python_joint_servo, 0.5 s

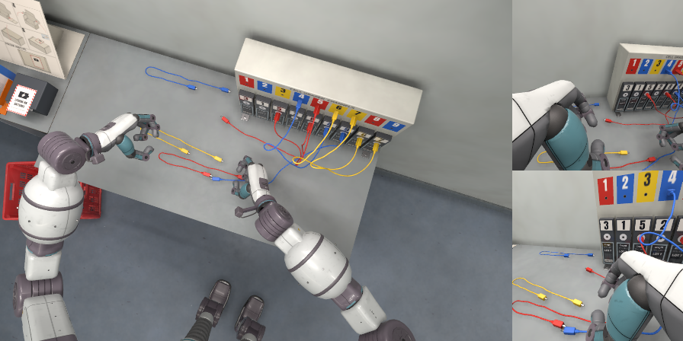R joints 51 25 -73 104 26 -48 82, 580 195 107, -11 60 -80, 98 18 0, 13, tips 24 35 133, 26 82 135, 9 54 93. L joints 6 42 22 114 68 -79 30, 552 434 266, 6 -60 -80, -98 -19 7, 14, tips 24 -34 133, 26 -82 136, 9 -54 93. Torso joints 566. Base. Camera 463 57 1286, 14 7 -99, 43 -90 -1
right.servo_j([0.897, 0.440, -1.278, 1.818, 0.452, -0.836, 1.430])
right.gripper.move(0.013)
right.move_thumb(0.024, 0.035, 0.133)
right.move_index(0.026, 0.082, 0.135)
right.move_middle(0.009, 0.054, 0.093)
left.servo_j([0.105, 0.739, 0.389, 1.995, 1.187, -1.374, 0.530])
left.gripper.move(0.014)
left.move_thumb(0.024, -0.034, 0.133)
left.move_index(0.026, -0.082, 0.136)
left.move_middle(0.009, -0.054, 0.093)
torso.move(0.566)
base.move(0.000, 0.000, 0.000)

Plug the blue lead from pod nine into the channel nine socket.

right.servo_j([0.908, 0.373, -1.383, 1.642, 0.545, -0.658, 1.274])
left.servo_j([0.105, 0.738, 0.390, 1.996, 1.187, -1.374, 0.530])
left.move_index(0.025, -0.082, 0.135)
left.move_middle(0.009, -0.054, 0.092)
